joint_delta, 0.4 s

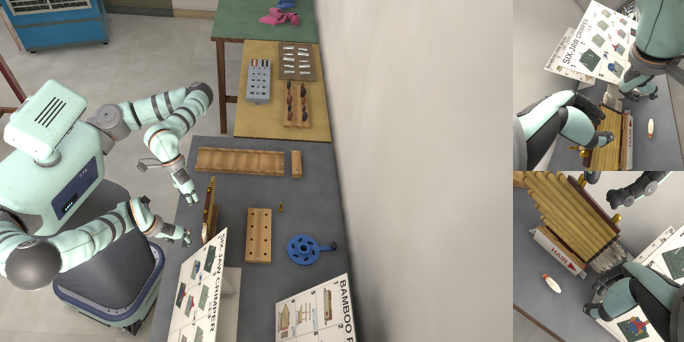R joints 137 43 -112 124 80 -62 123, 470 5 83, -1 2 -100, 96 28 0, 24, tips 12 21 104, 17 58 106, 3 58 105. L joints 102 66 -54 128 112 -105 94, 465 98 193, -2 7 -100, -91 41 5, 22, tips 12 -22 105, 18 -56 106, 4 -56 105. Torso joints 138. Base. Camera 837 -374 1063, -20 59 -78, 93 37 5

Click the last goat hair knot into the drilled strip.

R492368517430528452620499t500500500i501500500m500500500 L411516595405547566184500t500500500i500499500 B500500500
